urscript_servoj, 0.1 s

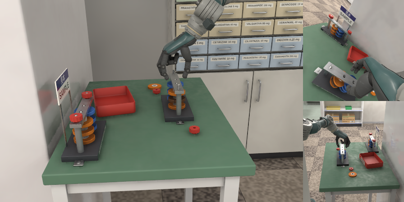R joints 66 38 -92 116 29 -75 79, 492 -21 121, 0 0 -100, 99 14 -1, 44, tips 15 17 124, 24 76 125, 7 76 126, -10 40 66, -22 39 60. Torso joints 826. Camera 452 920 406, 12 -92 -37, -99 -12 -3
servoj([1.1530, 0.6572, -1.6066, 2.0268, 0.5082, -1.3008, 1.3833])
rq_move(139)
set_thumb([0.015, 0.017, 0.124])
set_index([0.024, 0.076, 0.125])
set_middle([0.007, 0.076, 0.126])
set_ring([-0.010, 0.040, 0.066])
set_little([-0.022, 0.039, 0.060])
set_torso([0.826])

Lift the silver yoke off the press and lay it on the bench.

servoj([1.1377, 0.6579, -1.6135, 2.0166, 0.4914, -1.2813, 1.3797])
rq_move(166)
set_thumb([0.015, 0.022, 0.124])
set_index([0.024, 0.071, 0.125])
set_middle([0.007, 0.070, 0.126])
set_little([-0.021, 0.039, 0.060])
